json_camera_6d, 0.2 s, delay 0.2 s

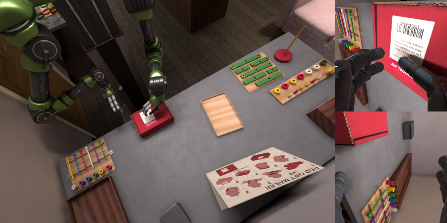R -296 -9 1012, 48 87 -4, 8 -9 -99, 126, tips 0 -75 145, 12 74 146, -12 74 147. L -117 8 1013, -51 67 54, 72 -1 70, 20, tips 0 19 146, 12 -18 147, -12 -18 146. Base. Camera 1813, -11 -41 -91
{"right": {"position": [-0.296, -0.009, 1.012], "rotation": [0.872, -0.478, 0.108, 0.075, -0.087, -0.993], "gripper": 0.126, "thumb": [0.000, -0.075, 0.145], "index": [0.012, 0.074, 0.146], "middle": [-0.012, 0.074, 0.147]}, "left": {"position": [-0.117, 0.008, 1.013], "rotation": [-0.471, -0.743, 0.476, 0.717, -0.008, 0.698], "gripper": 0.020, "thumb": [0.000, 0.019, 0.146], "index": [0.012, -0.018, 0.147], "middle": [-0.012, -0.018, 0.146]}, "base": [0.000, 0.000, 0.000]}

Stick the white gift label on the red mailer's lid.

{"right": {"position": [-0.296, -0.009, 1.012], "rotation": [0.872, -0.478, 0.107, 0.075, -0.087, -0.993], "gripper": 0.126, "thumb": [0.000, -0.074, 0.145], "index": [0.012, 0.074, 0.146], "middle": [-0.012, 0.074, 0.146]}, "left": {"position": [-0.059, -0.044, 0.959], "rotation": [-0.459, -0.674, 0.578, 0.708, 0.115, 0.697], "gripper": 0.063, "thumb": [0.000, 0.044, 0.146], "index": [0.012, -0.043, 0.147], "middle": [-0.012, -0.043, 0.146]}, "base": [0.000, 0.000, 0.000]}
